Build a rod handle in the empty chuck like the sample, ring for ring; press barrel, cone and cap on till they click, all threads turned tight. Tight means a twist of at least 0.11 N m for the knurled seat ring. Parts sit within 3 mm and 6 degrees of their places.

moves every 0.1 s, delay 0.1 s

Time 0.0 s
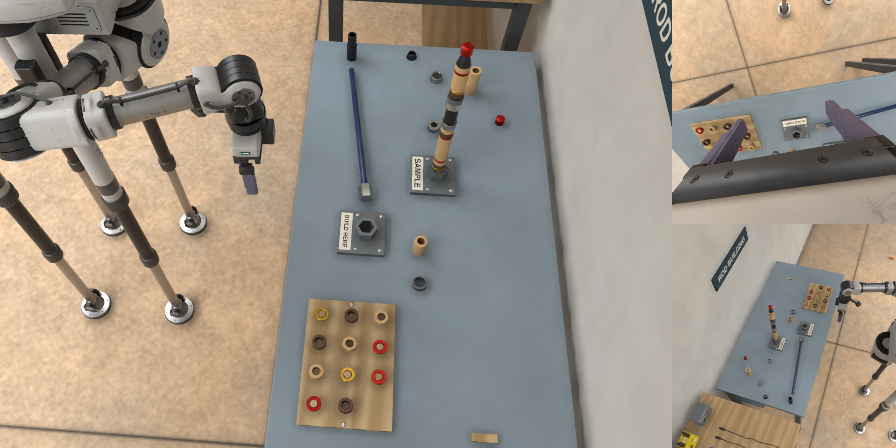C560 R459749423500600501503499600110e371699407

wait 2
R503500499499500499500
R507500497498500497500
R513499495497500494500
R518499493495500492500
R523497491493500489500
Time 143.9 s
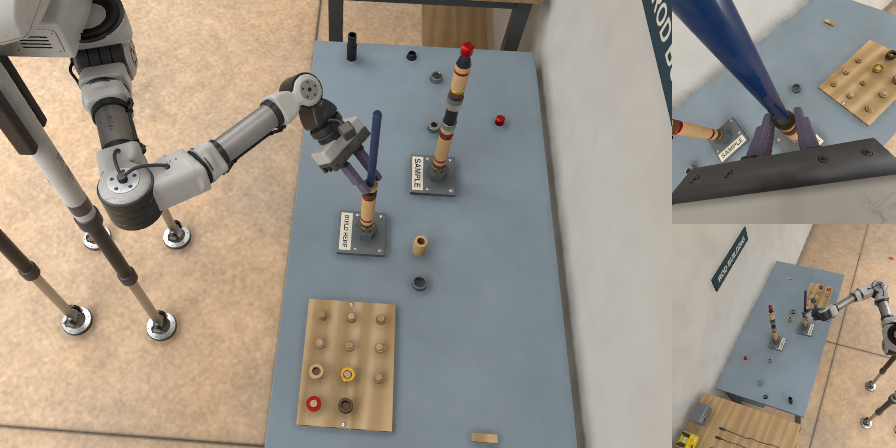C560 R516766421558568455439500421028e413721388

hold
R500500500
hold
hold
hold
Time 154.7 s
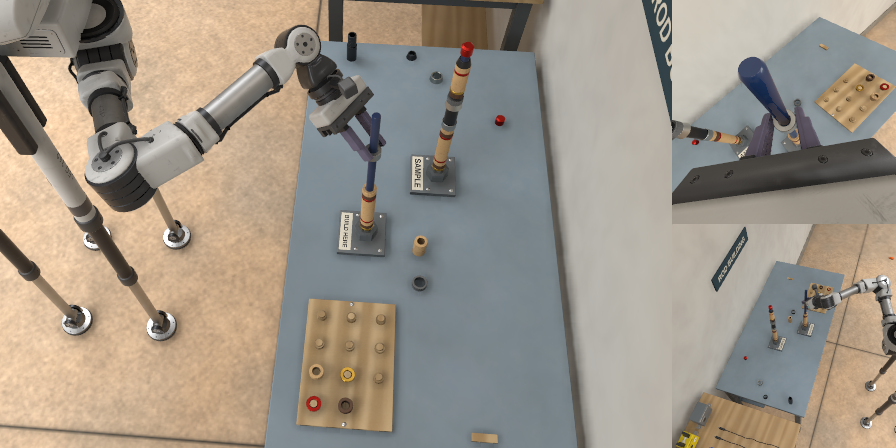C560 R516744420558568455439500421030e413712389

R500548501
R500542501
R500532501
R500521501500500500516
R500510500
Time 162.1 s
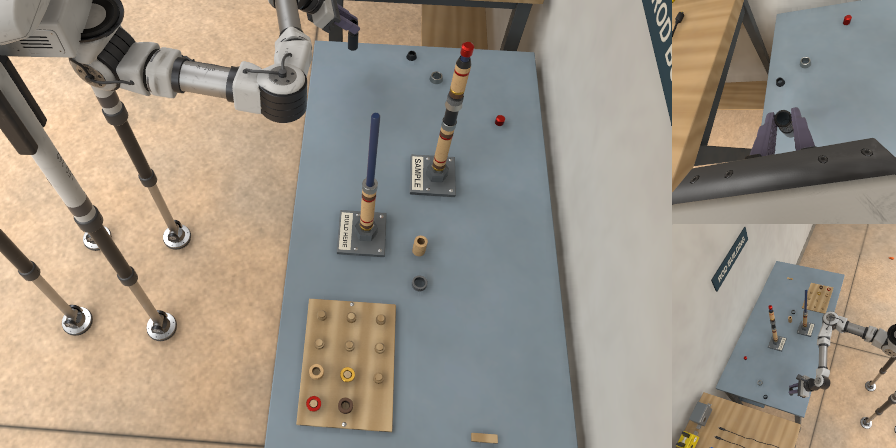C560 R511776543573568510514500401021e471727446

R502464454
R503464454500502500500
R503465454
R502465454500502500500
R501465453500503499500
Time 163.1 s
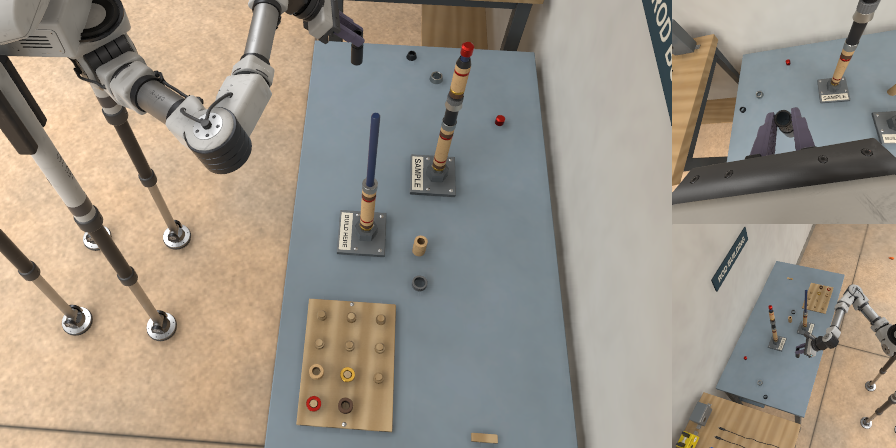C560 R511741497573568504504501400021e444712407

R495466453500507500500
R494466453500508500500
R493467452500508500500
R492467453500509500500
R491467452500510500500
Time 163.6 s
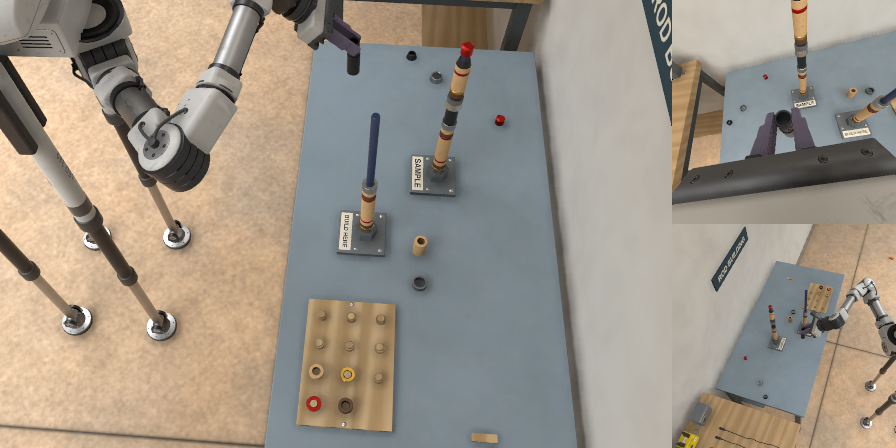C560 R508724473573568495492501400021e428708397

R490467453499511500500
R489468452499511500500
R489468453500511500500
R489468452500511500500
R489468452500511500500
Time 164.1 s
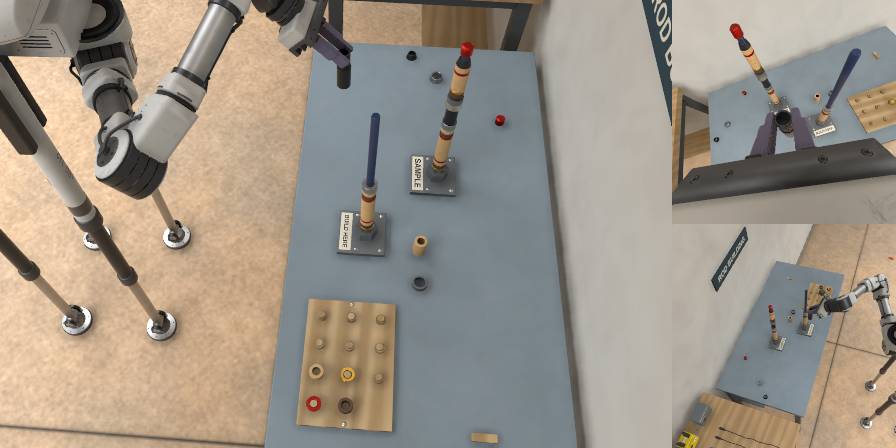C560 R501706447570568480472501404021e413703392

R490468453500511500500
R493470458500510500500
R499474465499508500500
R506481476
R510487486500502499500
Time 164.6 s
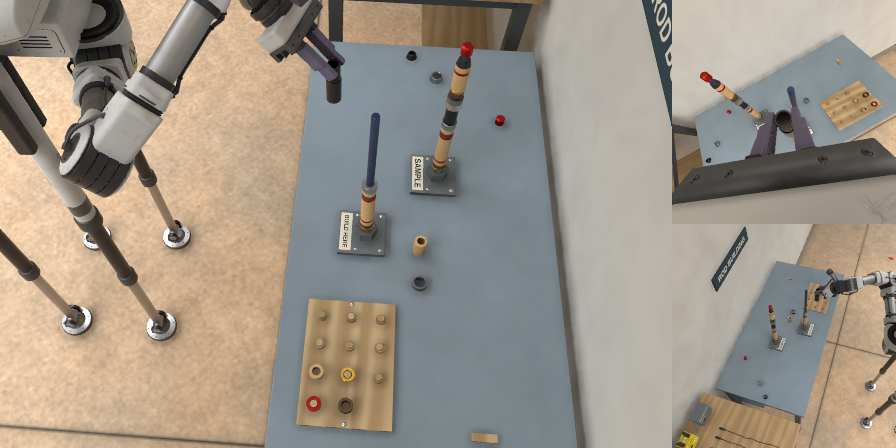C560 R499693428566569470459500409021e405698391

R509494494
R504498498
hold
hold
hold
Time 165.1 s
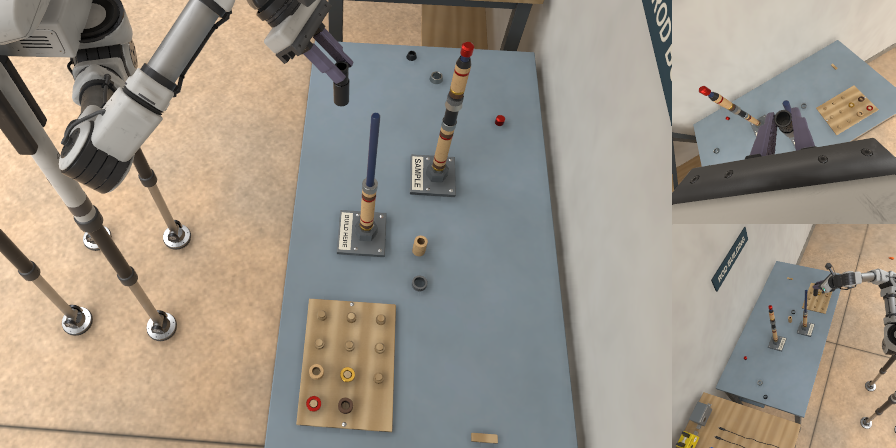C560 R501691426567568469458501409021e406697391

R505500498
R511500495
R517500492
R520500491
R522499491
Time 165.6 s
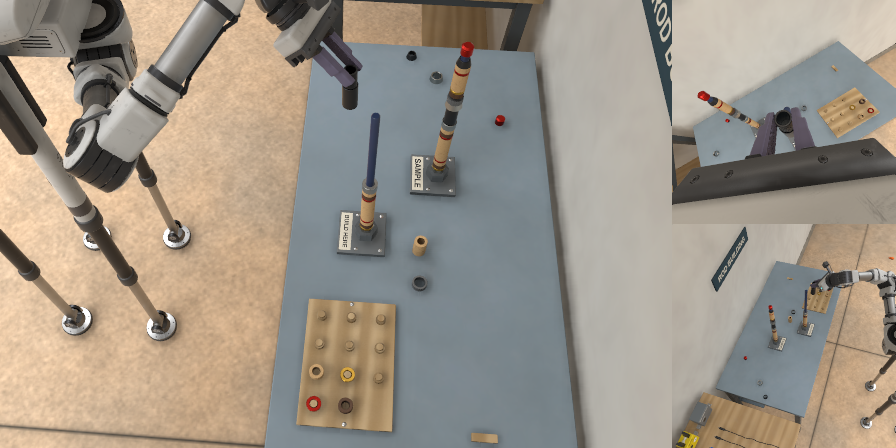C560 R507691423566568470458501409021e409697392

R522499490
R519500492
R515500494
R508502496
R503505499
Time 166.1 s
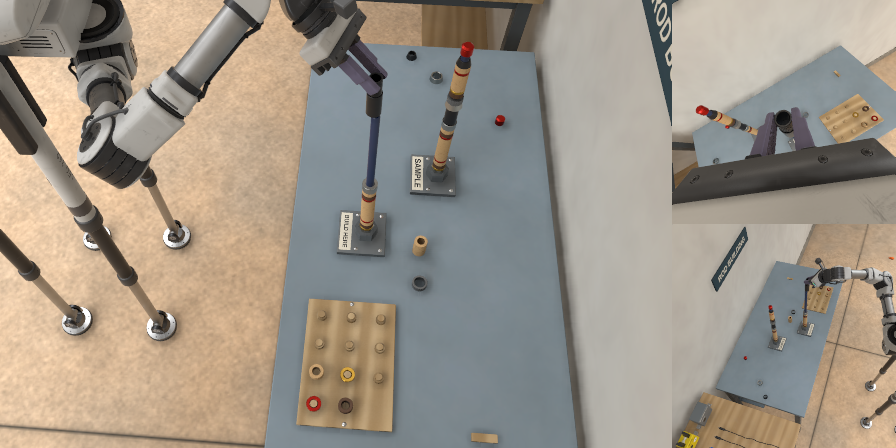C560 R516691420567568469458501409021e413697394

R500508500
R500510500
R500514500
R500521500
R500532500
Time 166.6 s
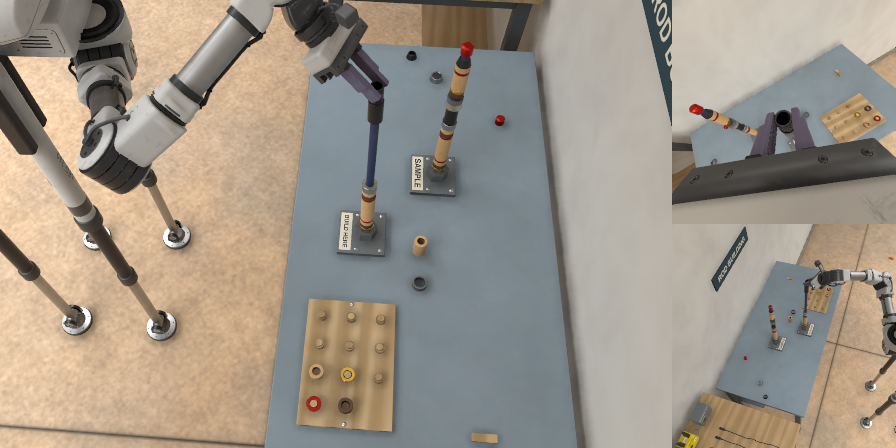C560 R516697420567568469458501409021e412700392

R500543500e497525492
R501551501e497529492
R501554501500500501500e496530492
R501555501
R501553500
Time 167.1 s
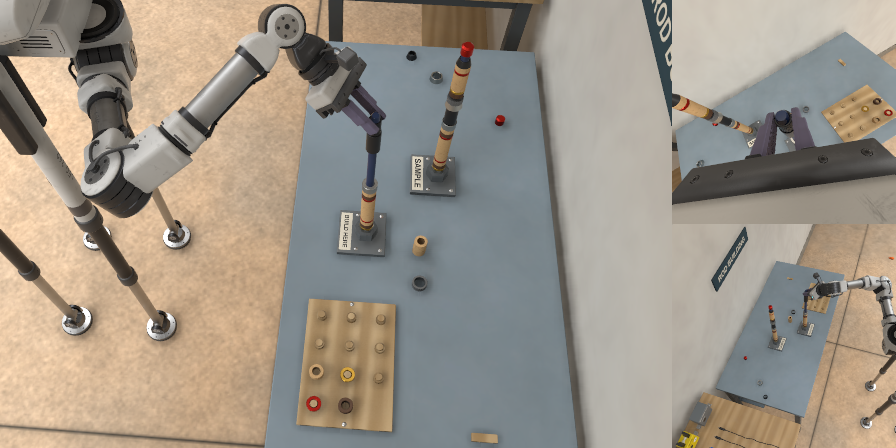C560 R516725420566568469458500409021e410714388

R500547500
R500539501
R500530501
R500525501
R501525500
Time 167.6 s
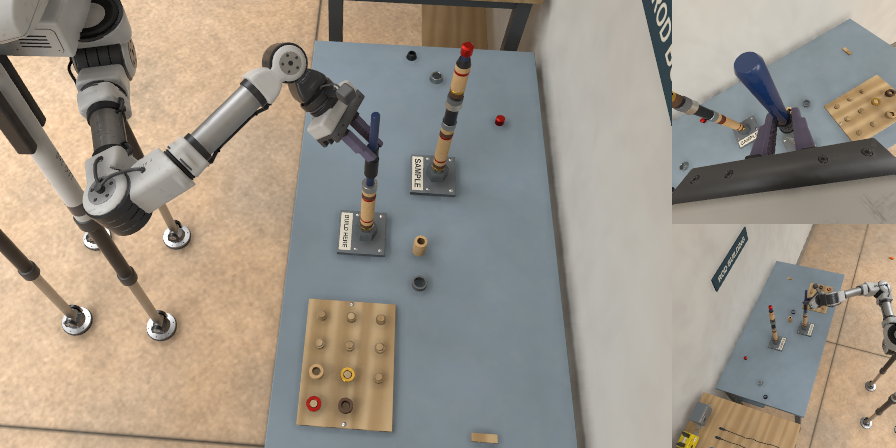C560 R516738421567567469458500409021e408724387

R502524500
R501520500
R501517500
R501515500
R501514500
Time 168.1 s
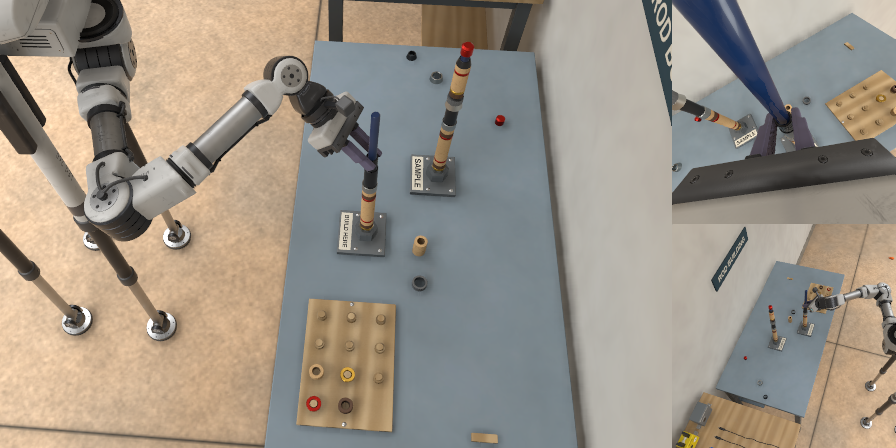C560 R516745421567567469458500409021e407728386

R501511500
hold
hold
R502505500
R502502500501500502521
R502501500
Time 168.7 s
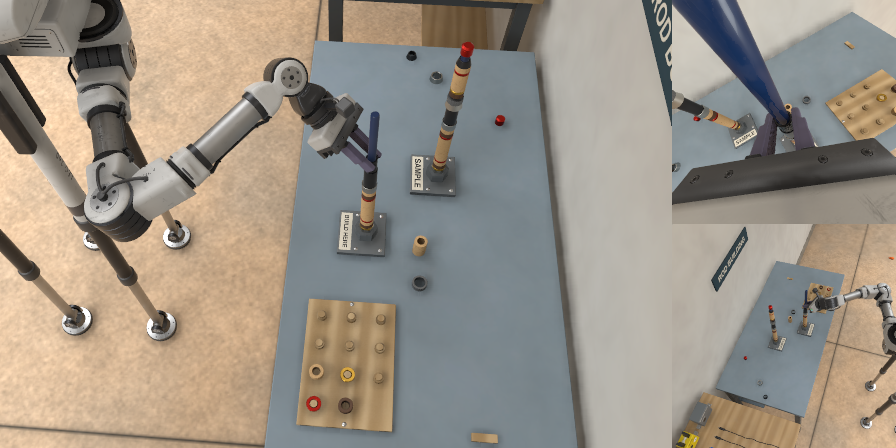C560 R516745421567567469458500409021e407727386

hold
hold
R500499500
hold
hold
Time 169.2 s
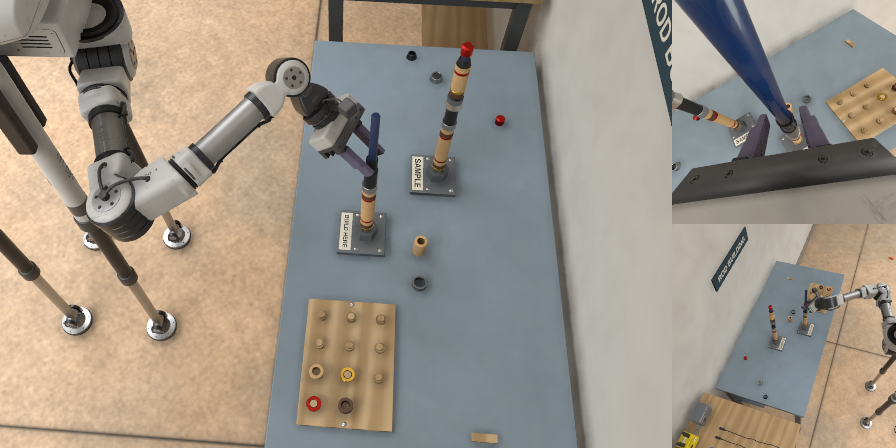C560 R516745421566568469458500409042e407727386

hold
R493497503
R486494506
R477489511
R474488515
R481494522500497500500
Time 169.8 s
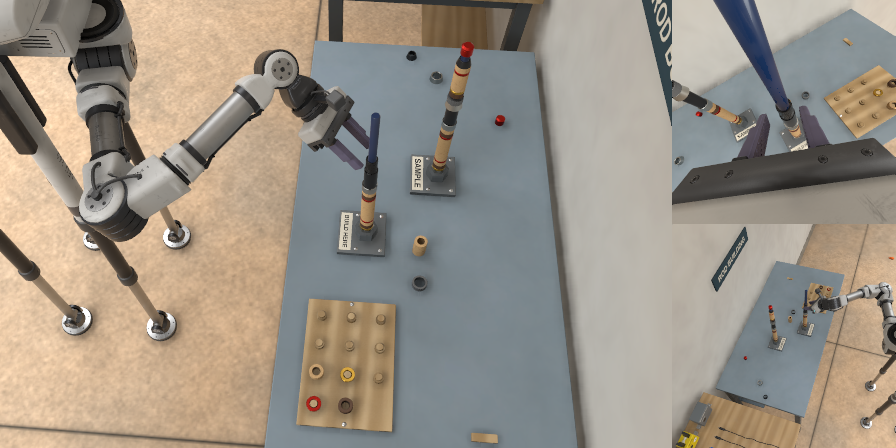C560 R507741426567568470458500409042e404725386

R493502528500494500500
R507511538500491500500
R515516545500489500500
R519519550500487500500
R520520551500487501500
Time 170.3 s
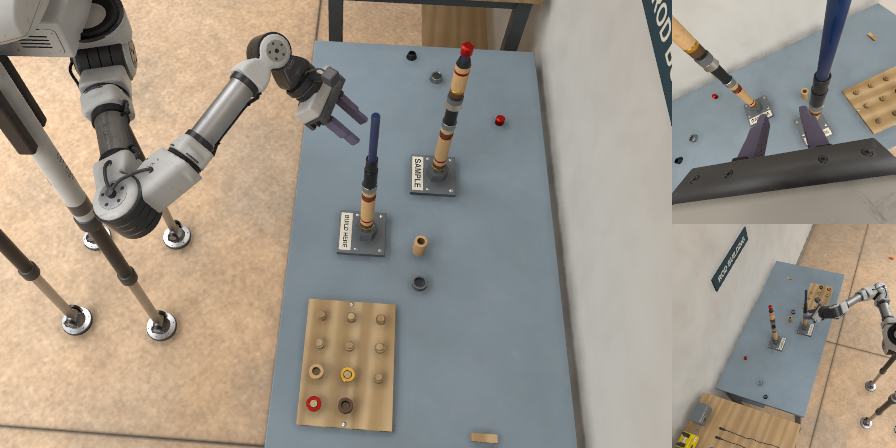C560 R511747444571568480472500404042e414727388

R520520552500487500500
R520520552500487500500
R519520552500487500500
R519520551500487500500
R520520551500487500500e531507519
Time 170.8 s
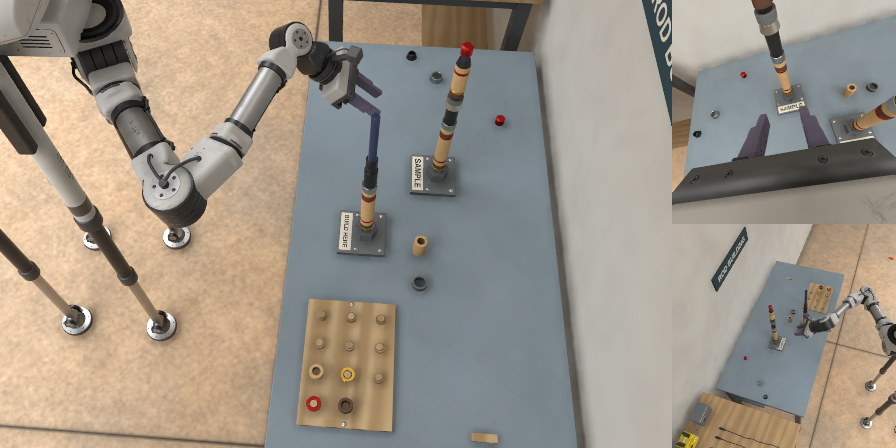C560 R522758472573568498497500400042e432731397

R521521551500487500500e532507523
R521521550500488500500e531509524
R522522549500488499500e529512525
R523522548501489499500e528512527
R524523547501490500509
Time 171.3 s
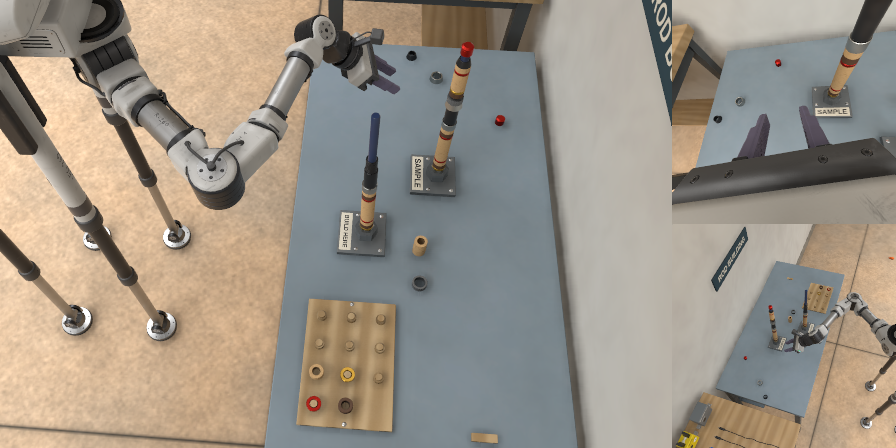C560 R533768495572568511516500401042e448736409

R524525546500491500500
R525526545500491500500
R527527543500493500500
R529528541500494500500
R531530538500496499500
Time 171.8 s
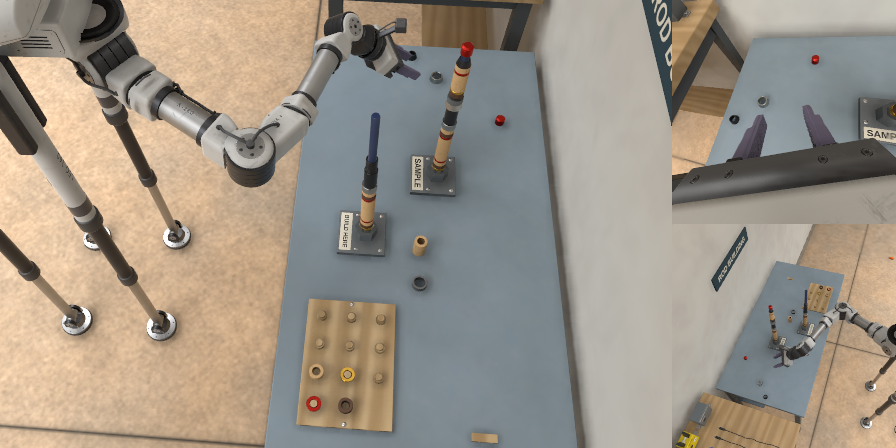C560 R547783519569569522530500405051e461742427

R532531536501497499500
R532532535501498500500
R532533534501498500500e515510542
R529533530500498500500
R524533523
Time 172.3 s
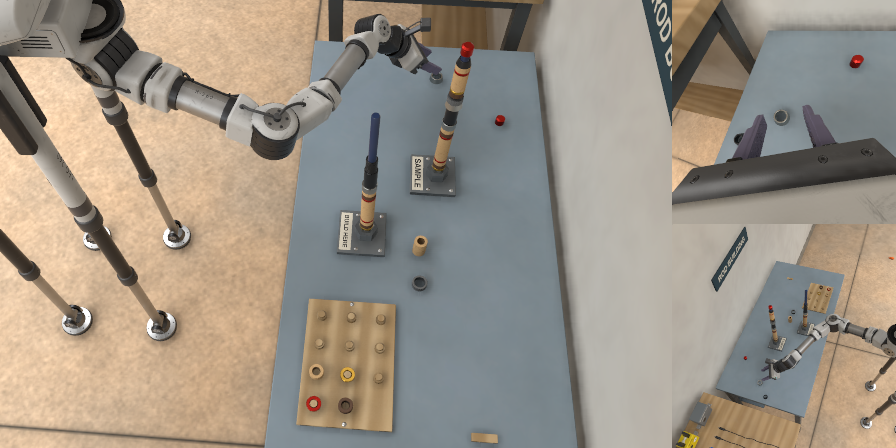C560 R563799536568569525534500406051e469748447

R514529514
R507522506
R502512500501500499500
R501504499
hold
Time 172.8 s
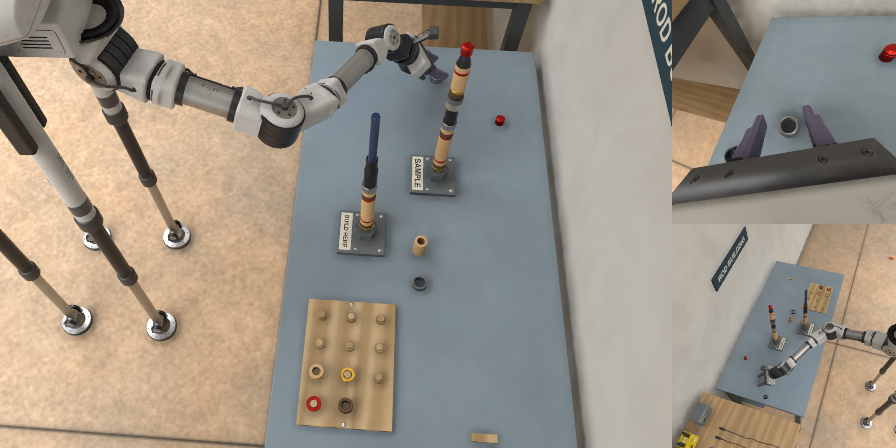C560 R565807538569568525534500406051e469753454

hold
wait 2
R500502499
R500504500
R500506500
R500505500
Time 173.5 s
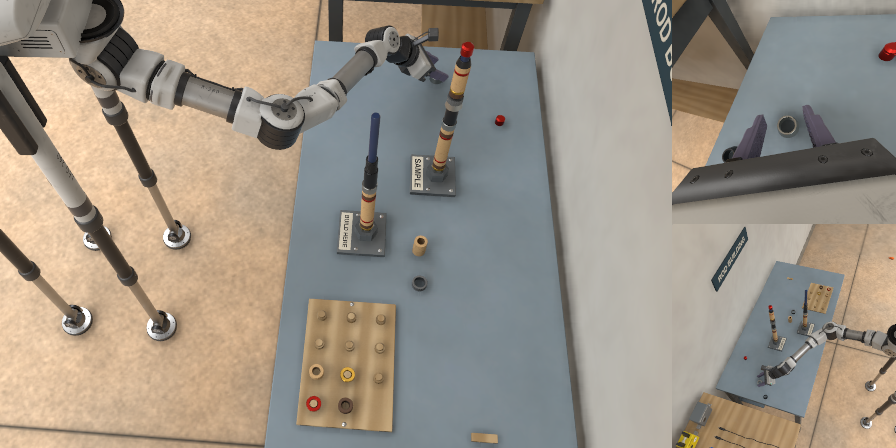C560 R565809538569568525534500406051e469754454

R500505500
R500505500
R500506500
R500506499
R500506500
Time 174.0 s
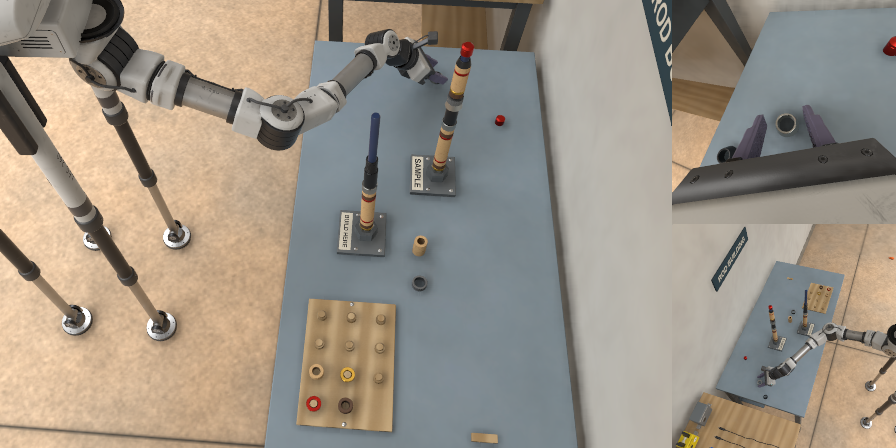C560 R565811538569568525534500406051e469755455

R500506500499500500500
R499506500
R499505499
R500505500
R500506500
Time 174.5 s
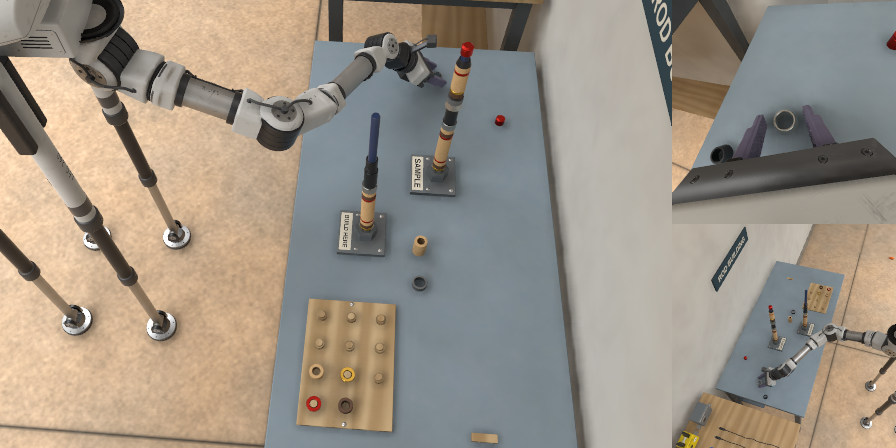C560 R565814538569568525534500406051e469756455

R500506500
R499505500
R500500500
hold
hold
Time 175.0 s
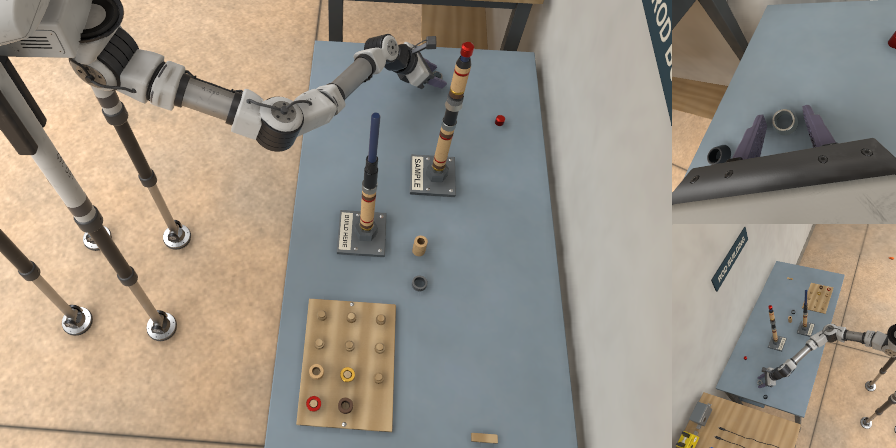C560 R565814538569568525534499406051e469757455

hold
hold
hold
hold
R500500500500500500480
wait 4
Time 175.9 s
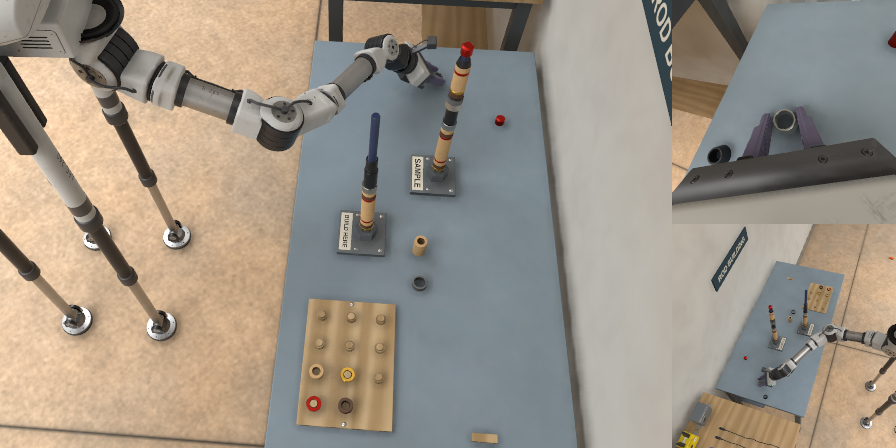C560 R565814538569568525534500406034e469757455

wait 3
R500493500
R499485500
R499474500
R496467499
R486460499500498500500
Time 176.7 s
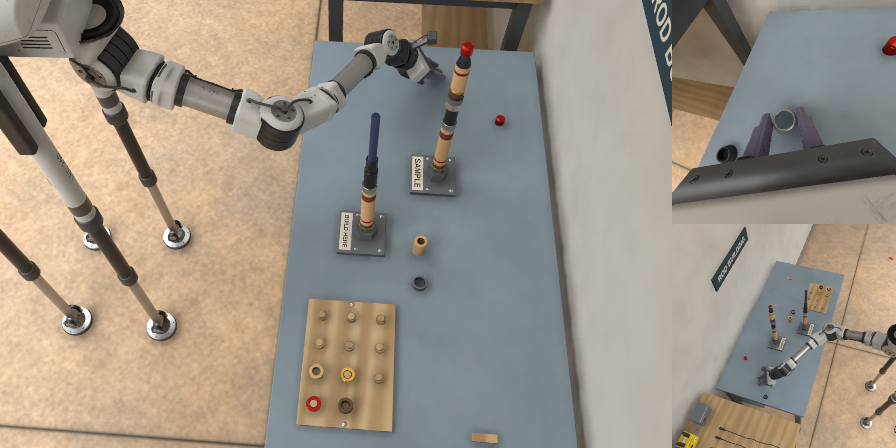C560 R565807538569568525534500406034e469753453

R474458498500496500500
R466457497500495500500e495480469
R462458496500495501500e495479471
R461459496500495501500e494479473
R461460497500495500500e493481475
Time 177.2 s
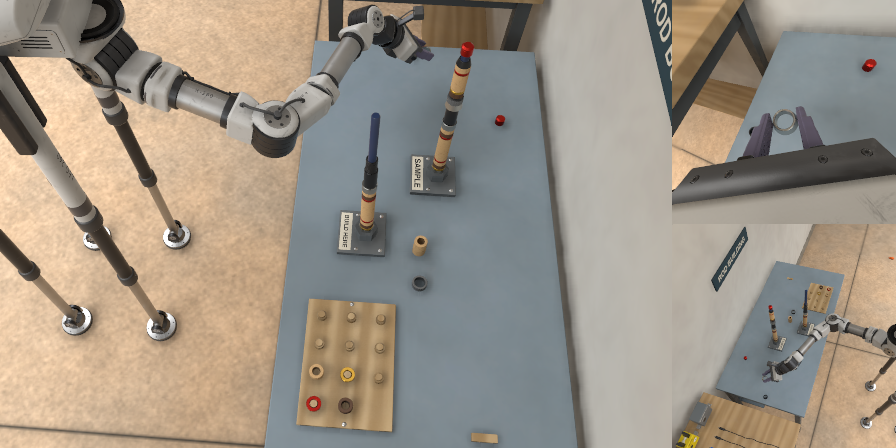C560 R551786537567568529540500409034e467743439

R460459497500495500500e493479477
R460459497500495500500
R461459497500495500500
R461460497500495501500
R463461497500495501500
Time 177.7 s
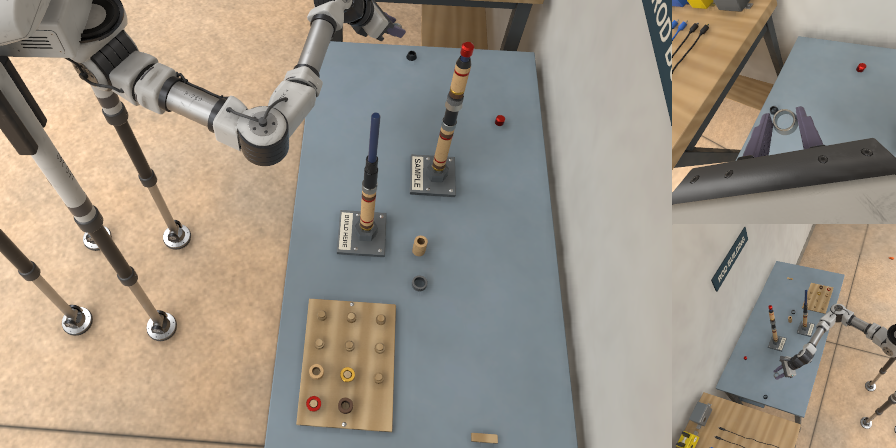C560 R529764535564568536549500413034e463733429

R466464497500495500500
R474473498500496500500
R483483499
R491492500
R497497500
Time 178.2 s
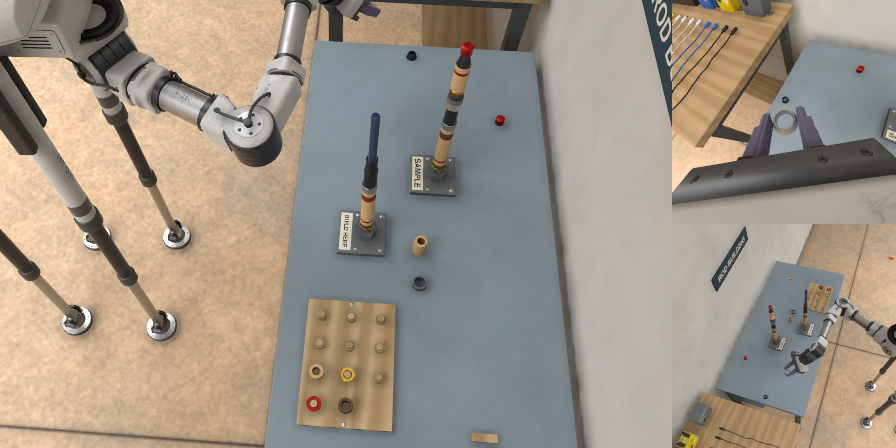C560 R517752534562568539553500415034e461727425

hold
hold
R500500500500499500500
hold
hold
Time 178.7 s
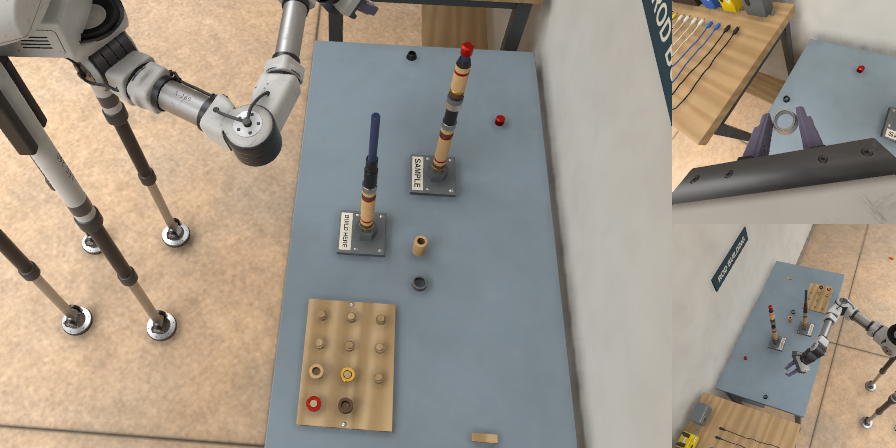C560 R517751534562568539554500416034e461727425

hold
B500499500
B500495500
B500490500
B499484500
B499478500
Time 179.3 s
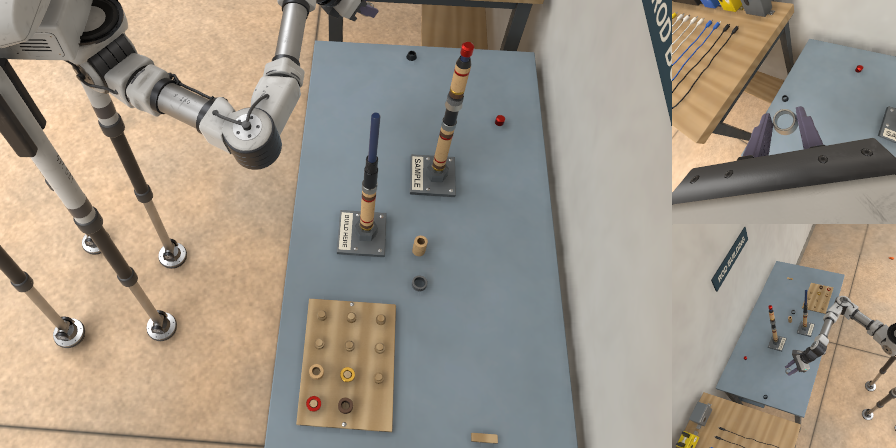C560 R517752530562568539554500416034e461727421

B498473501
B499469501
B498465501
B498461500
B498458500
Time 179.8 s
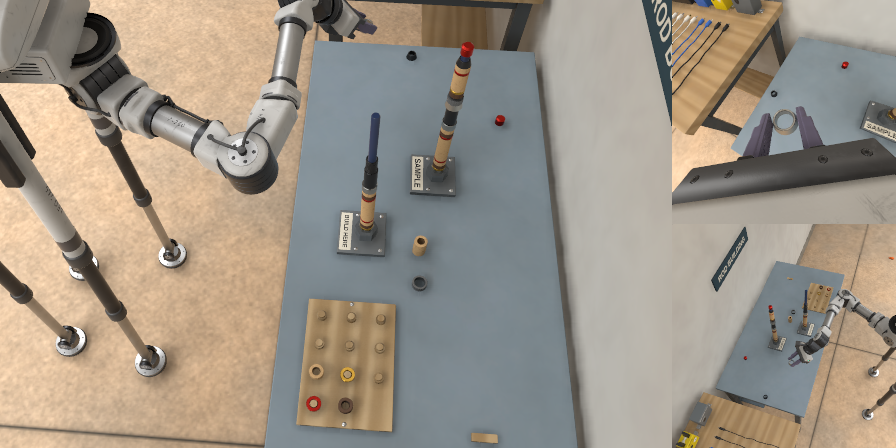C560 R516752513562568540554500416034e459727406

B498456500
B498455501
B498454501
B498454501
B498455500
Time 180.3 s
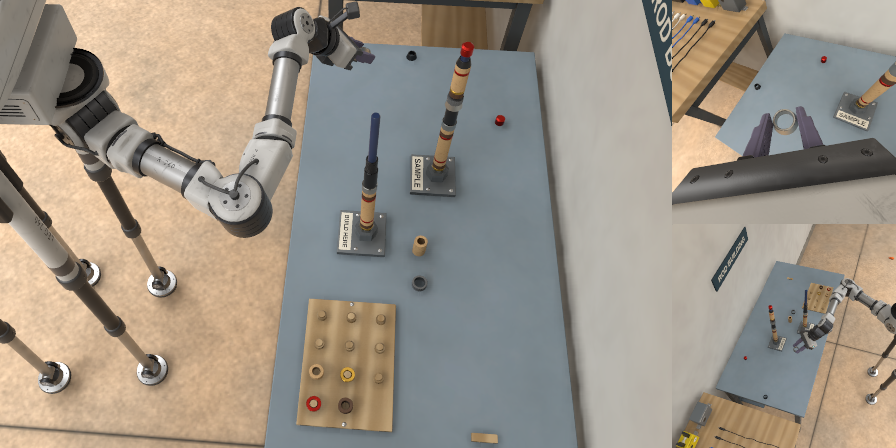C560 R514751493562568540554500416034e458727383

B498456500
B498458501
B498461501
B498464501
B499468500
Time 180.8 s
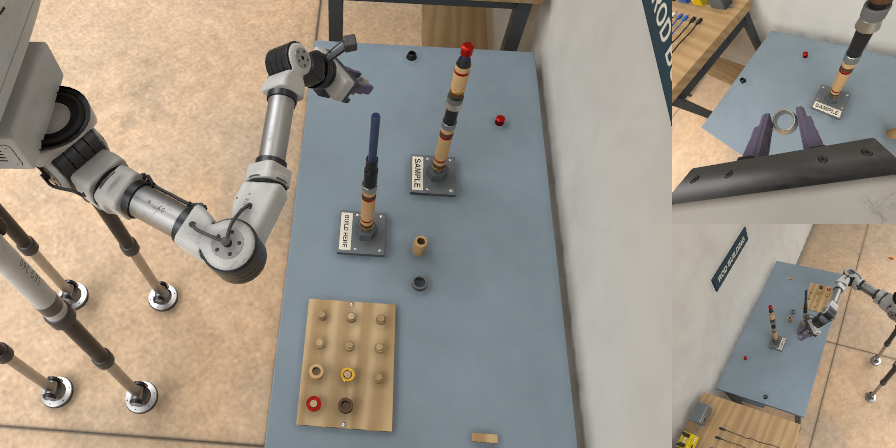C560 R512751472561568540554500416034e457727363

B499472500
B499477500
B499482500
B499488500
hold
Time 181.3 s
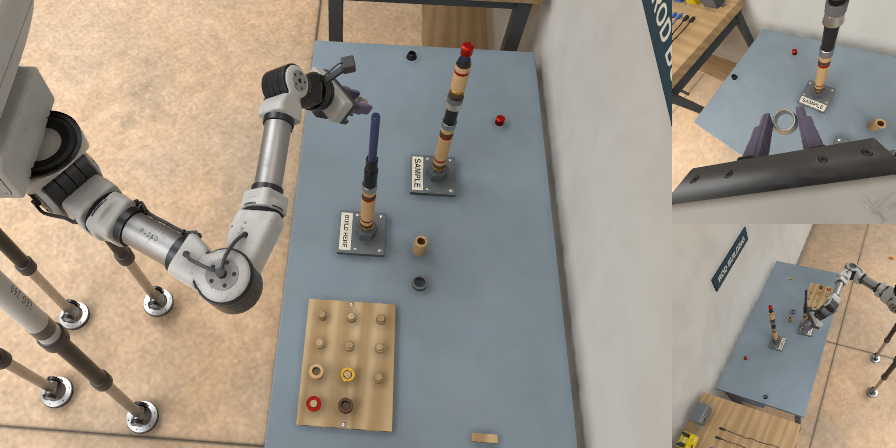C560 R512751461561568540554500416034e456727352

hold
hold
hold
hold
R499494495500503500500
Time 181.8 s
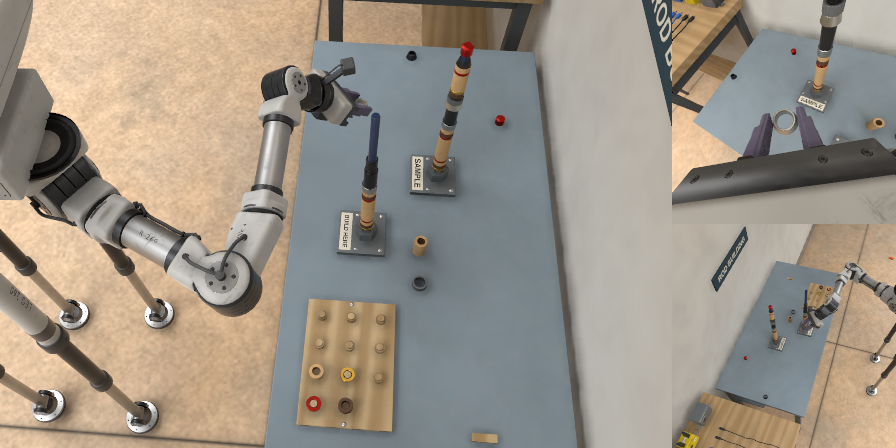C560 R512751461562568540554500416034e456727352

R497487488500506500500
R494476477500510500500
R492468468500514500500
R491461463500517500500
R491459460500519500500
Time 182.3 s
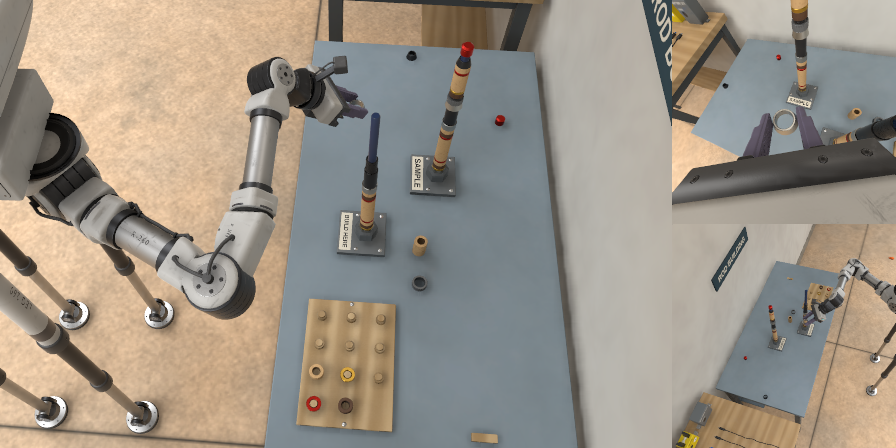C560 R509739449568568527537500407034e452719347

R491458460500519500500
R491458459500520501500
R490457459500520501500
R491457459500519500500
R493460462500517500500
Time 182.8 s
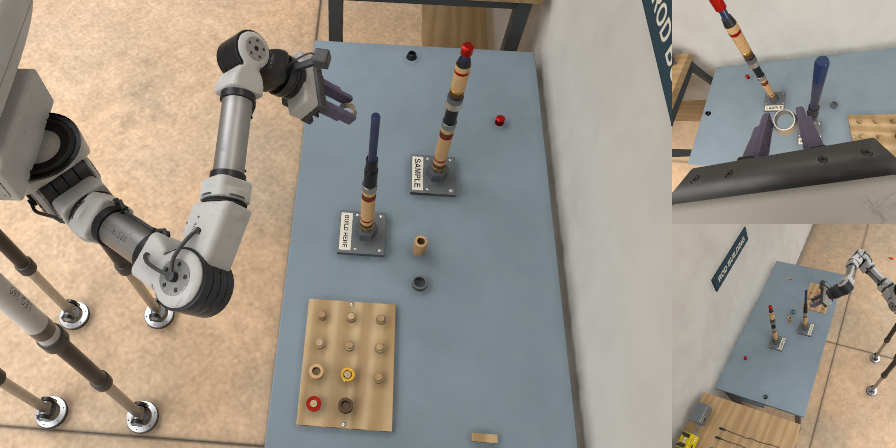C560 R504718429573568504505500400034e445705343

R497465468500515500500
R504473479500510500500
R509482489500505500500
R508491495
hold
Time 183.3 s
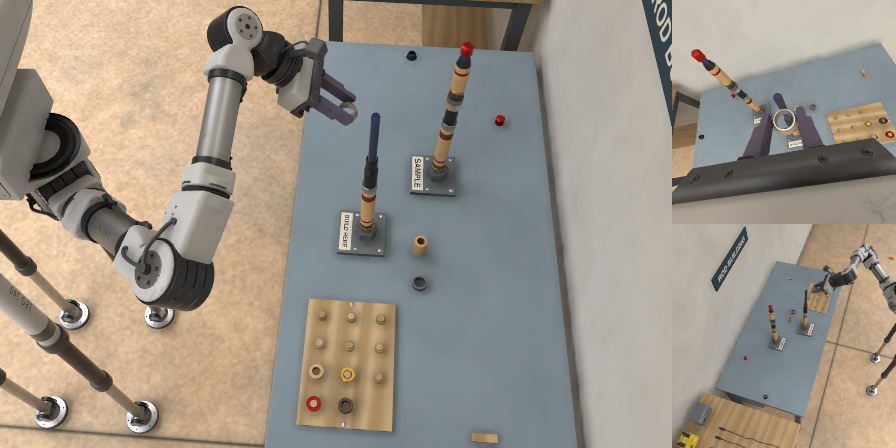C560 R505705419573568493490501401034e442697342

R500500500499500500500
hold
R500500501
hold
hold
hold
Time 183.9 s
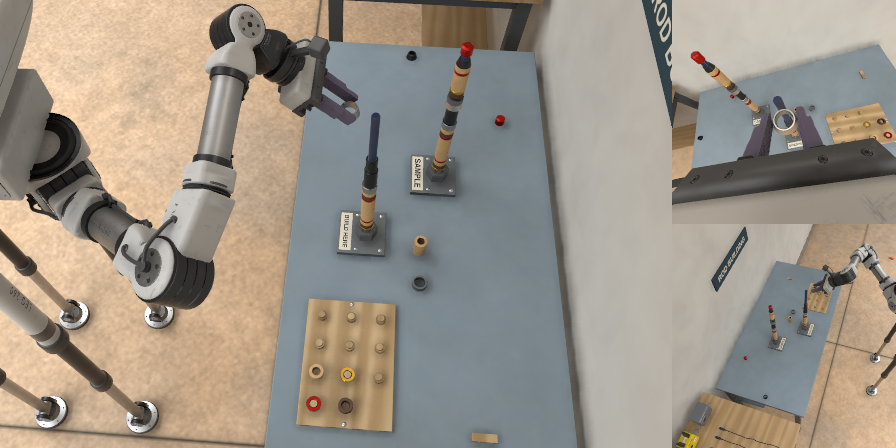C560 R505705419573568492490500401034e442697342

R506500500
R512501501
R519501502
R523501502
R521500502
R516501502
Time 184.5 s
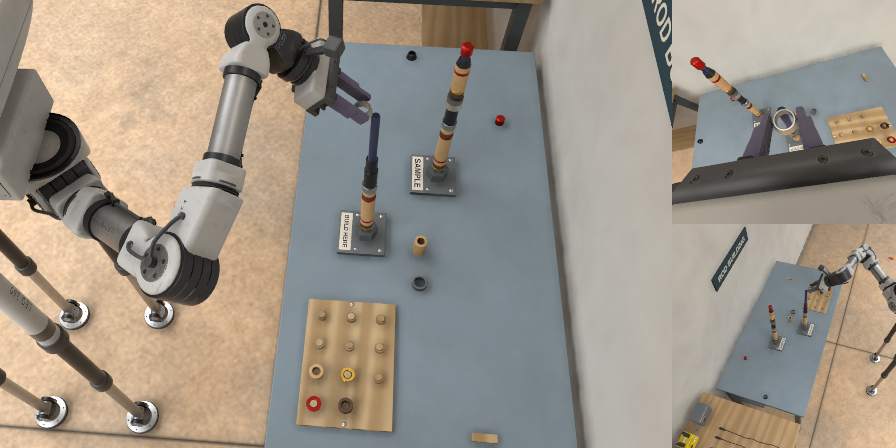C560 R514706420573568492490500401034e444697345

R509503501
R504506500
R501508500
R500510500
R500514500
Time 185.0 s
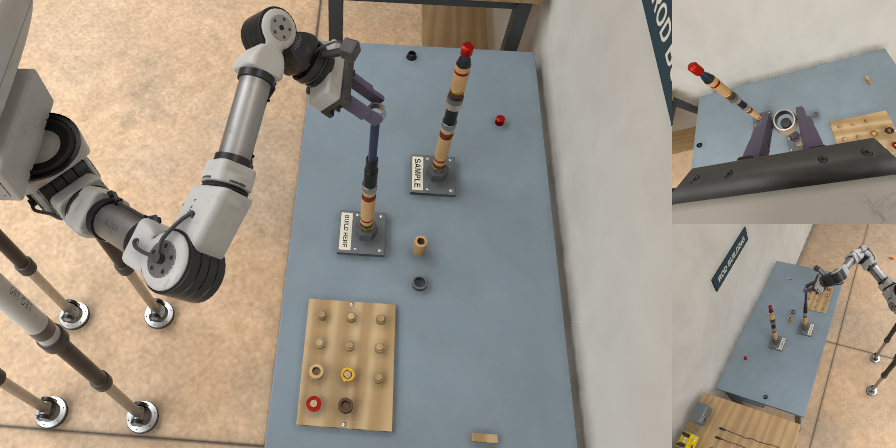C560 R517708420573568492490500401034e445699345

R500521500
R500533500
R501544500
R501549501
R501547501
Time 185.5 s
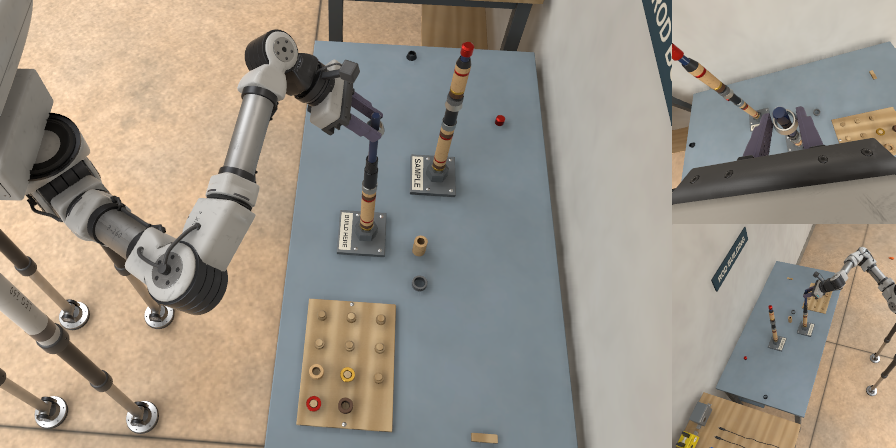C560 R517724420573568492490500401034e446707342

R500536501
R500524500
R500511500
R500504500
hold
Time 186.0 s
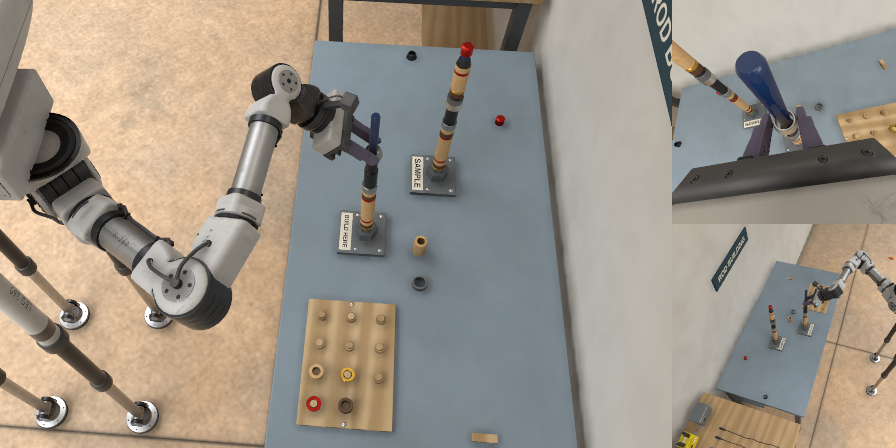C560 R517737421573568492490500401034e446712341

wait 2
R500500500
hold
R499501500
R499503500
R500505499
R500506500
R500506500
